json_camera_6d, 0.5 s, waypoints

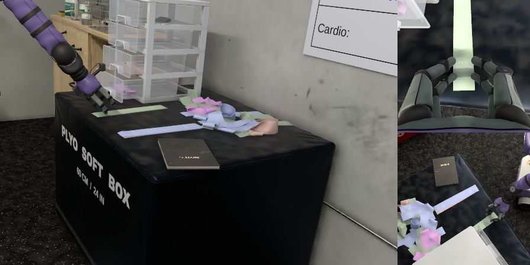R -342 -98 1503, 40 64 65, 64 32 -70, 28, tips 18 -22 146, 18 22 146, -18 22 147, -18 -22 147. Camera 1068, 10 -94 -33
{"arm": {"position": [-0.342, -0.098, 1.503], "rotation": [0.656, -0.700, 0.281, 0.637, 0.315, -0.703], "gripper": 0.028, "thumb": [0.018, -0.022, 0.146], "index": [0.018, 0.022, 0.146], "middle": [-0.018, 0.022, 0.147], "ring": [-0.018, -0.022, 0.147]}}

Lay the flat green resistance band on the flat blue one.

{"arm": {"position": [-0.343, -0.089, 1.507], "rotation": [0.657, -0.700, 0.280, 0.637, 0.317, -0.703], "gripper": 0.024, "thumb": [0.018, -0.018, 0.146], "index": [0.018, 0.018, 0.146], "middle": [-0.018, 0.018, 0.146], "ring": [-0.018, -0.017, 0.147]}}
